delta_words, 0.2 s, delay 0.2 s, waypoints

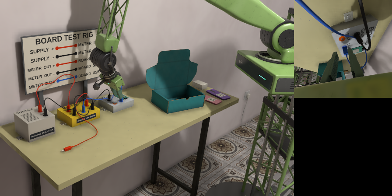R -88 630 1439, 29 88 38, -73 -6 68, 28. Base. Camera 1502, 3 40 92, 100 -8 0

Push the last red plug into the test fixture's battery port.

R left 2 up 19 near 33 tipnear 5 ccw 2 tipleft 5 B500500500
